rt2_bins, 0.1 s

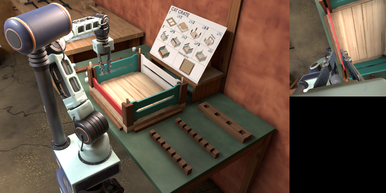R 290 386 271, 1 0 -100, 100 -1 1, 23. Base. Camera -230 -784 1001, 45 68 -58, 83 -55 0

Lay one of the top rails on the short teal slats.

0 128 128 128 128 128 128 212 128 129 128
